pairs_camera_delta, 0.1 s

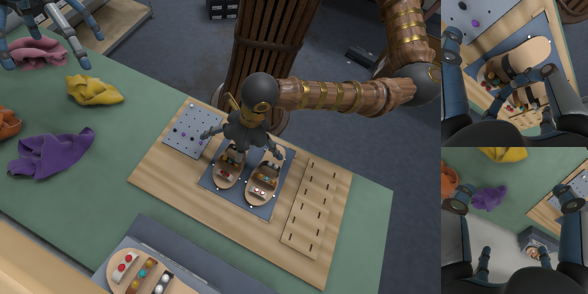R -402 -248 520, -8 65 75, 81 49 -33, 195, tips 0 -110 179, 109 0 179, 0 109 179, -109 0 179. L 67 2 702, -6 42 91, 26 -87 41, 12, tips 0 15 162, 130 0 169, 0 -16 162, -132 0 169. Camera 743, 6 -42 -91

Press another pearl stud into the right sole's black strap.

R: position x=+0 y=+0 z=+0 thumb thumb_x=+0 thumb_y=+0 thumb_z=+0 middle middle_x=+0 middle_y=+0 middle_z=+0 | L: position x=-1 y=+2 z=+4 rotation rx=-0.1 ry=+0.0 rz=+0.0 grip=-3 thumb thumb_x=+0 thumb_y=-1 thumb_z=-1 index index_x=+0 index_y=+0 index_z=+0 middle middle_x=+0 middle_y=+1 middle_z=-1 ring ring_x=-4 ring_y=+0 ring_z=-3
